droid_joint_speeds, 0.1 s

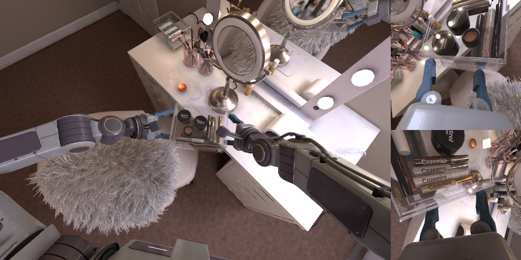R joints 155 -5 12 125 -15 8 94, 418 -71 933, 52 40 -76, 81 5 59, 72. L joints 127 63 47 128 20 0 53, 403 131 933, 47 -66 -59, -81 -5 -58, 72. Torso joints 475. Base. Camera 215 9 1412, 36 6 -93, 17 -98 0

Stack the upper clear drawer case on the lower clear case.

[-0.01, 0.00, 0.00, -0.03, 0.00, -0.01, 0.00, 0.00, 0.00, 0.00, 0.00, -0.02, 0.00, -0.02, -0.01, 0.00, 0.000, 0.030, 0.031, -0.04]
